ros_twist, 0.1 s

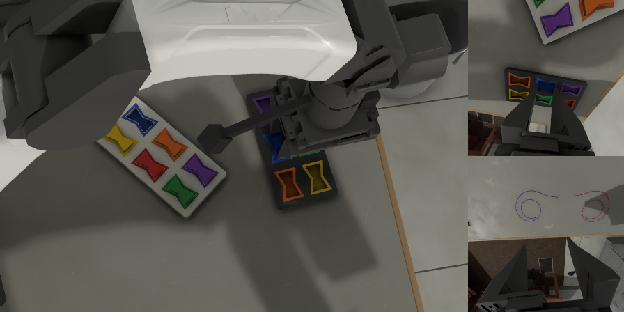R 399 -297 127, 6 -4 -100, 4 100 -4, 75. L 442 272 24, -1 -1 -100, 8 100 -1, 29. Camera 273 48 789, 14 28 -95, 94 -34 4

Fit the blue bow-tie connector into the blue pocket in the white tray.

right_twist: {linear: {x: 0.000, y: 0.000, z: 0.000}, angular: {x: 0.00, y: 0.00, z: 0.00}}
right_gripper: {position: 0.075}
left_twist: {linear: {x: -0.006, y: 0.015, z: 0.106}, angular: {x: -0.01, y: -0.12, z: 0.05}}
left_gripper: {position: 0.019}
